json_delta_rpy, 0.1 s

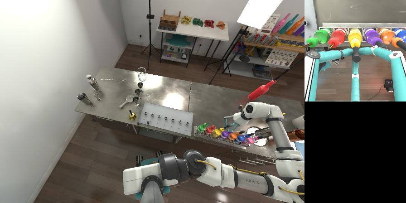R 209 -626 279, -1 -1 -100, -82 -57 1, 12, tips 0 -11 199, 12 8 199, -9 6 199. Base. Camera 36 -26 1144, 49 -8 -87, -17 -98 -1

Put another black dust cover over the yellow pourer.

{"arm": {"position": {"x": 0.6, "y": -0.5, "z": -5.9}, "grip": 0.00, "index": {"index_x": 0.0, "index_y": -0.9, "index_z": 0.1}, "middle": {"middle_x": 0.1, "middle_y": 1.3, "middle_z": 0.0}}}
